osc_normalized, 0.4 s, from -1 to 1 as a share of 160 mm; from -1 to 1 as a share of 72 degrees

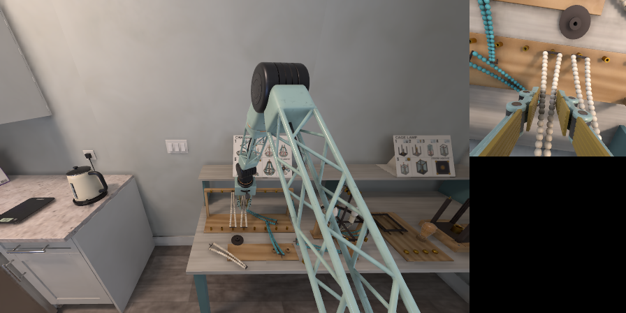R 869 140 153, 26 -1 -97, 1 100 -1, 33. Base. Camera 72 209 881, 91 -1 -42, -1 -100 0

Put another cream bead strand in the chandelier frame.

[0.004, 0.000, 0.007, 0.000, 0.000, 0.000, 1.00, 0.000, 0.000, 0.000]
